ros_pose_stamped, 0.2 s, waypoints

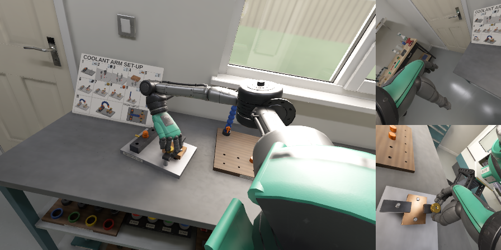R 421 -439 84, 1 0 -100, -98 17 0, 29, tips 15 24 125, 23 69 125, 6 69 125, -10 40 66, -21 39 60. L 556 -38 488, 0 0 -100, -100 0 0, 96, tips 15 12 123, 21 -106 124, 4 -106 125, -13 -107 122, -28 -104 102. Base. Head -53 26. Camera 135 -74 488, 45 -72 -53, -79 -60 14
right_pose: {position: {x: 0.4211, y: -0.4394, z: 0.0841}, orientation: {x: -0.642, y: 0.766, z: -0.001, w: 0.002}}
right_gripper: {position: 0.0295}
right_thumb: {thumb_x: 0.0154, thumb_y: 0.0245, thumb_z: 0.1246}
right_index: {index_x: 0.0234, index_y: 0.0688, index_z: 0.1254}
right_middle: {middle_x: 0.0063, middle_y: 0.0691, middle_z: 0.1253}
right_ring: {ring_x: -0.0098, ring_y: 0.0403, ring_z: 0.0659}
right_little: {little_x: -0.0210, little_y: 0.0392, little_z: 0.0597}
left_pose: {position: {x: 0.5555, y: -0.0381, z: 0.4884}, orientation: {x: 0.707, y: -0.707, z: 0.000, w: 0.001}}
left_gripper: {position: 0.0960}
left_thumb: {thumb_x: 0.0151, thumb_y: 0.0120, thumb_z: 0.1231}
left_index: {index_x: 0.0211, index_y: -0.1057, index_z: 0.1242}
left_middle: {middle_x: 0.0040, middle_y: -0.1062, middle_z: 0.1253}
left_ring: {ring_x: -0.0125, ring_y: -0.1069, ring_z: 0.1215}
left_little: {little_x: -0.0281, little_y: -0.1044, little_z: 0.1022}
base: {forward: 0.0000, left: 0.0000, turn_left: 0.000}
head: {pan: -0.932, tilt: 0.460}

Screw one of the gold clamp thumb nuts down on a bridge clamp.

right_pose: {position: {x: 0.4208, y: -0.4410, z: 0.0847}, orientation: {x: -0.635, y: 0.772, z: -0.001, w: 0.002}}
right_gripper: {position: 0.0223}
right_thumb: {thumb_x: 0.0153, thumb_y: 0.0267, thumb_z: 0.1242}
right_index: {index_x: 0.0234, index_y: 0.0639, index_z: 0.1254}
right_middle: {middle_x: 0.0063, middle_y: 0.0642, middle_z: 0.1253}
right_little: {little_x: -0.0207, little_y: 0.0393, little_z: 0.0598}
left_pose: {position: {x: 0.5554, y: -0.0383, z: 0.4884}, orientation: {x: 0.707, y: -0.707, z: 0.000, w: 0.001}}
base: {forward: 0.0000, left: 0.0001, turn_left: 0.000}
